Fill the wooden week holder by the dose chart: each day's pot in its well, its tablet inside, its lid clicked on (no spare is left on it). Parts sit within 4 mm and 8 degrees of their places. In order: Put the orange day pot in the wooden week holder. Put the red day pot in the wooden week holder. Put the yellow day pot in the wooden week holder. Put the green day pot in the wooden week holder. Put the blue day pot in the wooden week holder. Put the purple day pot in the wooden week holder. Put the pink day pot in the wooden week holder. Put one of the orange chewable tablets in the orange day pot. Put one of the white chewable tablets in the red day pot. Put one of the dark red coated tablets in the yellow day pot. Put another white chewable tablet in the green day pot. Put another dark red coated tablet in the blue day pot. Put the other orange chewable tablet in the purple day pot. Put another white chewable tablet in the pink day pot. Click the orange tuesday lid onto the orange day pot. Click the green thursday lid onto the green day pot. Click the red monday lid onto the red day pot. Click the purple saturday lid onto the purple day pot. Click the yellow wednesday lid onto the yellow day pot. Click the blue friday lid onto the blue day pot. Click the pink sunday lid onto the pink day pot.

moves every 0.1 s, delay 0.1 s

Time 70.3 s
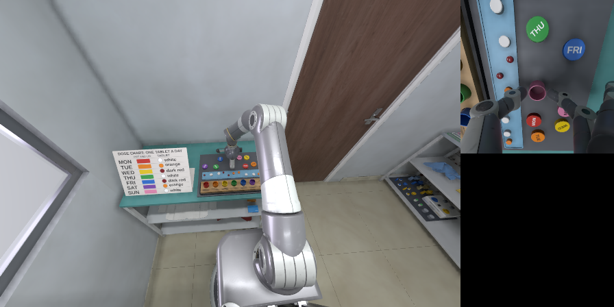C549 R504719415500600500499500600037t500469676i530624657m500529678r470625657e530579352

Rt500503499i500498502m500495499r500497502
Rt500505498i500493506m500491497r500493506
Rt500504499m500494498r500493506
Ri500493506m500496499r500492506
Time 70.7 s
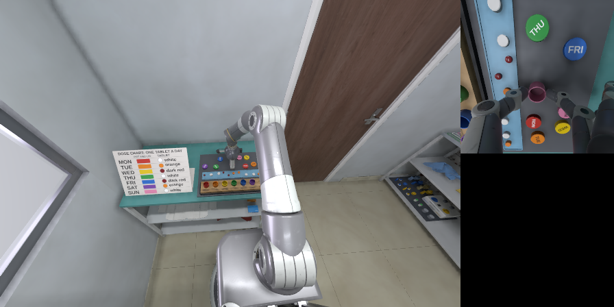C549 R504720416500600500499500600032t500471675i530622659m500526678r470622659e530579352

Ri500494504r500492506
R500495499i500496503r500492505
R502489498r500493505
R507481495i500496503m500495499r500494504
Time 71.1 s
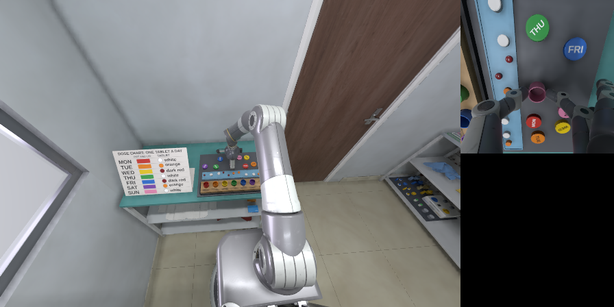C549 R504719415500600500499500600032t500471675i530614666m500526678r470613666e530579351

R514476490
R524479482m500494499r500497502
R533487475t500504499i500498501r500497502
R539494472i500498501m500493498r500496502
